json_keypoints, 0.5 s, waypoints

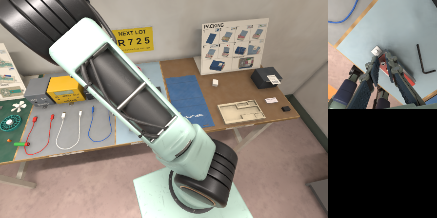R 400 121 54, 1 0 -100, 77 -64 0, 17. Base. Camera -13 110 754, 52 -19 -83, -35 -94 0
{"arm": {"points": [399.4, 120.0, 174.1, 385.8, 132.4, 54.1, 414.5, 108.6, 54.1]}, "base": [0.0, 0.0, 0.000]}

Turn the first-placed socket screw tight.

{"arm": {"points": [391.3, 120.0, 174.4, 376.6, 113.4, 54.1, 408.6, 128.6, 54.6]}, "base": [-0.1, 0.0, 0.000]}
